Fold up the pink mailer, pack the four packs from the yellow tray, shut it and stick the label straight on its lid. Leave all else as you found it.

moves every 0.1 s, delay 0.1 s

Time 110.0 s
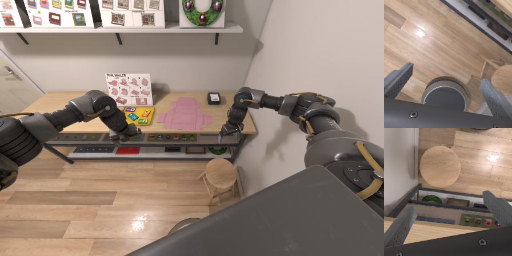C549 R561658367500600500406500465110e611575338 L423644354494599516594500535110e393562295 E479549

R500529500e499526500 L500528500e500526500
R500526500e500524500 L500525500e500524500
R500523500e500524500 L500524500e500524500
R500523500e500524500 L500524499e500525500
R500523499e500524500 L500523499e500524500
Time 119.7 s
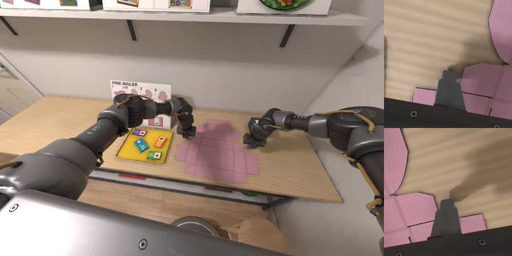C549 R593672360503599516598500478000e614566305 L498673380503599517598500479000e449578341 E511549

R500507500e500507498 L500506499
R500505500500500500500e499507500 L500505500
Re500503499
hold
L500504500500500500500
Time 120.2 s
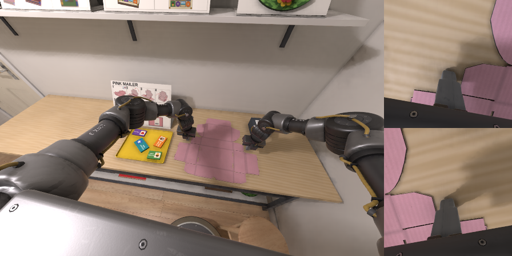C549 R593674360504598517598500479000e614569305 L498674380504598517598500479000e449579341 E511549

hold
hold
R495501502 L506502499
R491500504 L512501499
R490500504 L516501498
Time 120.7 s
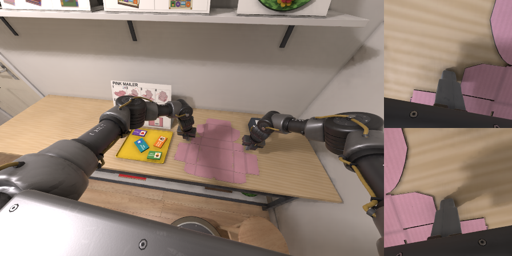C549 R592674361504598517598500479000e613569306 L500674380503598517598501479000e451579341 E511549

R494500502 L514500498
L509498498
L505494499
L505490499
L506488499
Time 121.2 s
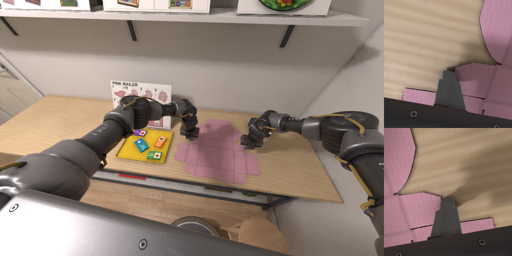C549 R591674361504598517598499479000e612569306 L503672379503598517598501479000e453578341 E511549

L509485499
L512484498500500498500
L516484497498501491500
L519485496497503484500
L526489495496504480500
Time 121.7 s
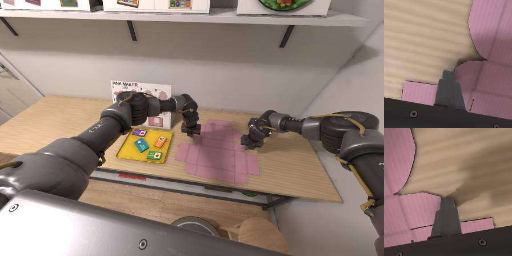C549 R591674361505598517598499479000e612569306 L507664379512598515597491478000e448574342 E511549

L534494493496504480500
R494500502 L541499491496504480500
L538500493496503480500
L536507493496503480500
L532516494497503481500
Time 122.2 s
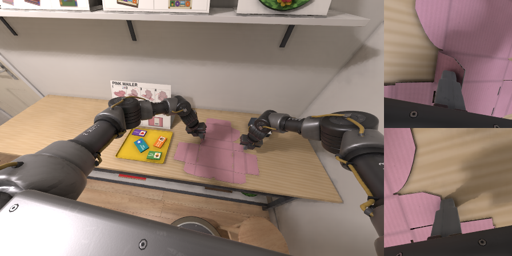C549 R590674361504598517598500479000e612569306 L525664374545589506587458474000e444582340 E511549

L522519495498502488500
L513516497
R499500500 L507513499
R498499500 L504511499
R497497500 L501507499
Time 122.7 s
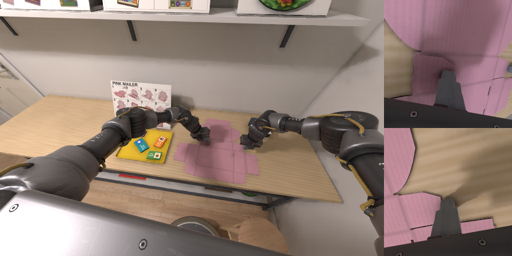C549 R589674361504598517598500479000e612569306 L532671373554584504582449473000e448589337 E511549

R497494501
R496491502
R494489502
R492486503
R489485503500499502500
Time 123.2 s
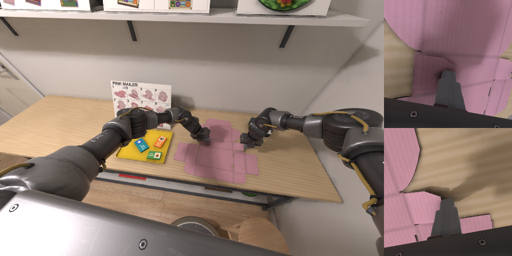C549 R589669361505598517598499479000e612566307 L532671373554584504582449474000e448589337 E511549

R485485504501498509500
R480485505503497516500
R473490506504497519500
R466494507504496520500
R459500509504496521500
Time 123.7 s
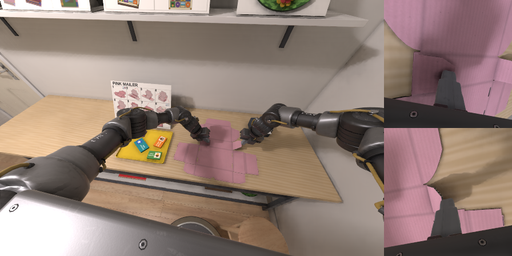C549 R578662364481596521596523484000e619564304 L532671374554584505582449473000e448589338 E511549

R462502510504497520500
R465509508504497519500
R469517506504497518500 L500503500
R478520504502498512500 L498493500501499504500
R487517503501499505500 L495482501501499508500
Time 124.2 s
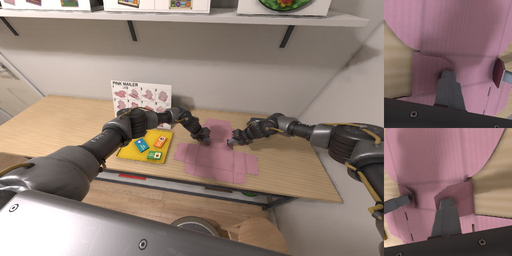C549 R562668367453585525586551491000e618577301 L532670373553585504582450474000e448588338 E511549

R493513502 L483473504503498513500
R496509500 L470472506503497517500
R499495500500501496500 L460483508504496519500
R504481499499501492500 L457495506503497519500
R516473498498502487500e504466508 L454503494498498519500
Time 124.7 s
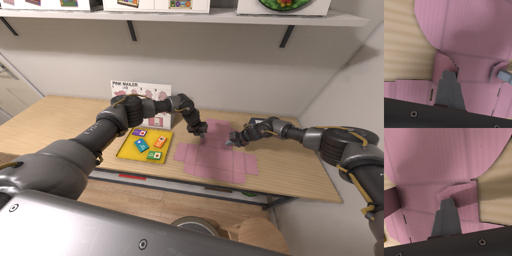C549 R561668367456586525588547490000e616576302 L518661376528595512594476476000e446576342 E511549

R529474494496503484500 L452504480493498518500
R539483492496504482500 L453506468491498518500
R542494488495503481500 L457506461492499516500e495489503
R540502476491502483500 L468506457495500510500e488488503
R537505463487502485500 L476507453497500505500e481494501
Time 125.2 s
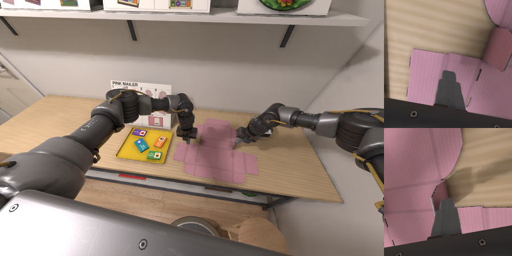C549 R578661361485597518597519483000e618562304 L497664360502600502598499479000e442571343 E511549

R532507452485502487500 L482508449e480503499
R524506448486501489500 L487508448e485502499
R514507446490501493500 L489509450e491502499
R504507448 L491511455e495506498
R497509447 L494515468
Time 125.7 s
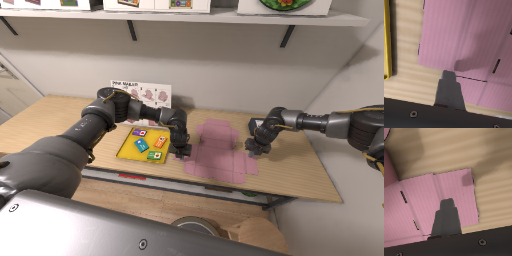C549 R588664336500600500598500479000e624560300 L490669336500600501598500479000e436573342 E511549

R492509448 L497517483
R490510451 L499515495
R490511457 L500509499
R493515470e503510496 L500504500
R497517484e498512499
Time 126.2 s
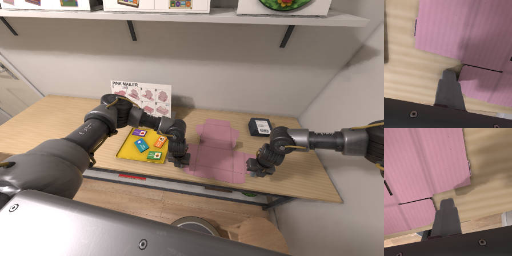C549 R584670313500600500598500479000e630565294 L489674331500600500598500479000e436578341 E511549

R499514494e498509500
R500509498e499508499
R500504501e499503500
hold
hold
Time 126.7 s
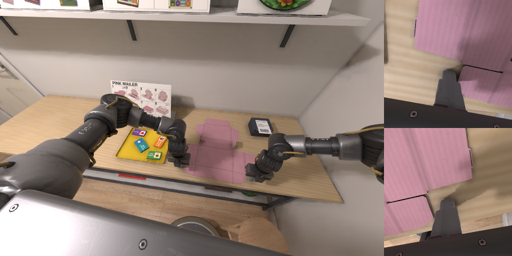C549 R584674312500600500598500479000e630568294 L489674331500600500598500479000e436577341 E511549

hold
hold
R492500501 L503500499
R484500502 L505501498
R485500502 L507501497
R492500502 L508500498
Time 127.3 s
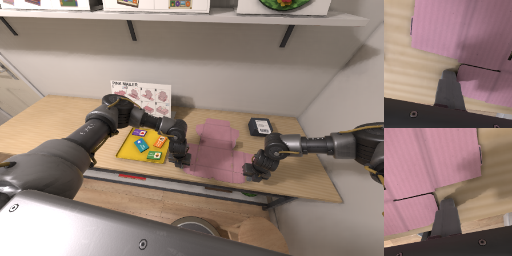C549 R579674312500600500598500479000e627569297 L490675331500600500598500479000e438578341 E511549

R497500501 L507497498
L505494499
L506490499
L506488499
L508486498
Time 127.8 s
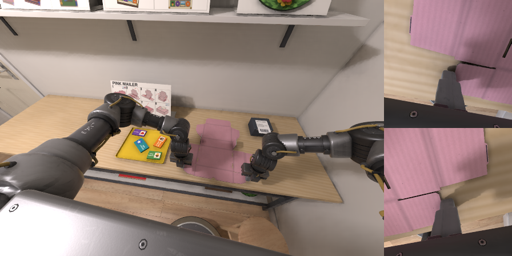C549 R579674312501600499598499479000e626569297 L492671331499600500598501480000e440576342 E511549

L511485497499500497500
L515484497498500491500
R496500501 L520485496497500484500
L527488494496500480500
L535493493496500478500
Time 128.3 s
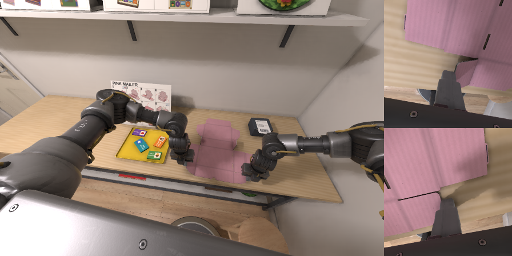C549 R579675313500600500598499479000e626569298 L499663329516599497597484480000e433574342 E511549

L537497493496500479500
L538499493496500480500
L536509492496500480500
L532518493496500481500e489533486
L522520496498499488500
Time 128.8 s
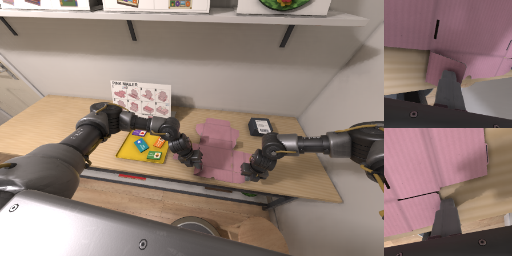C549 R578674313500600500598500479000e626569297 L517666325548587490585451482000e425587337 E511549

L513516498499499495500
R499500500 L507513499
R498499500500499500500 L503511499
R497497500 L500507499
R497494501
